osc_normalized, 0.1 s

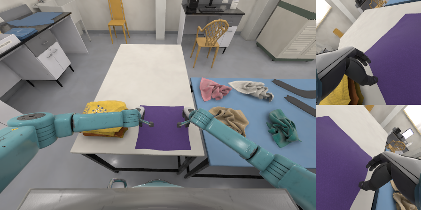R 468 -162 848, 1 0 -100, 100 -1 1, 50, tips 15 14 124, 21 79 125, 4 79 125. L 472 95 848, 1 0 -100, -100 2 -1, 50, tips 15 -14 124, 21 -79 125, 4 -80 125. Base. Head 0 52. Camera 116 0 1447, 62 0 -79, 0 -100 0

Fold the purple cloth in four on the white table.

[0.001, -0.001, -0.005, 0.000, 0.000, 0.000, -0.06, 0.000, 0.000, 0.000, 0.000, 0.000, 0.000, 0.000, 0.000, 0.000, 0.001, 0.001, -0.004, 0.000, 0.000, 0.000, -0.05, 0.000, 0.000, 0.000, 0.000, 0.000, 0.000, 0.000, 0.000, 0.000, 0.000, 0.000, 0.000, 0.000, 0.000]
